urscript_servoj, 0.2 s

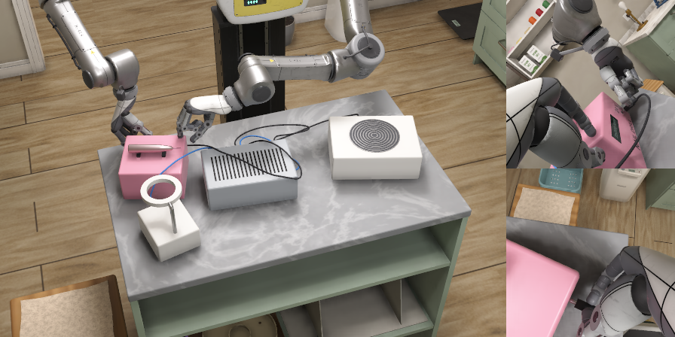R joints 74 106 -106 116 -95 47 -36, 430 -459 37, 40 51 -77, -27 -73 -63, 0, tips 18 40 122, 19 61 123, 7 49 67, -11 47 59. L joints 65 5 -64 90 66 -36 -18, 508 -347 104, 11 -48 -87, 22 86 -45, 8, tips 16 -34 135, 16 -68 136, 7 -47 80, -11 -43 71. Torso joints 709. Base. Camera 1927 -553 1338, -70 19 -69, 28 96 -3
servoj([1.2977, 1.8420, -1.8450, 2.0258, -1.6517, 0.8244, -0.6312]) # right
rq_move(255) # right
set_thumb([0.018, 0.040, 0.122]) # right
set_index([0.019, 0.061, 0.123]) # right
set_middle([0.007, 0.049, 0.067]) # right
set_ring([-0.011, 0.047, 0.059]) # right
servoj([1.1350, 0.0819, -1.1220, 1.5782, 1.1569, -0.6329, -0.3066]) # left
rq_move(236) # left
set_thumb([0.016, -0.034, 0.135]) # left
set_index([0.016, -0.068, 0.136]) # left
set_middle([0.007, -0.047, 0.080]) # left
set_ring([-0.011, -0.043, 0.071]) # left
set_torso([0.709])
set_base([0.000, 0.000, 0.0000])

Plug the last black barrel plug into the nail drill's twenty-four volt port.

servoj([1.2975, 1.8362, -1.8426, 2.0128, -1.6427, 0.8250, -0.6410]) # right
set_thumb([0.020, 0.048, 0.119]) # right
set_index([0.021, 0.053, 0.119]) # right
set_middle([0.007, 0.048, 0.067]) # right
servoj([1.1365, 0.0775, -1.1274, 1.5682, 1.1582, -0.6356, -0.3096]) # left
rq_move(240) # left
set_index([0.016, -0.066, 0.135]) # left
set_ring([-0.011, -0.044, 0.071]) # left
set_base([0.000, 0.000, 0.0002])
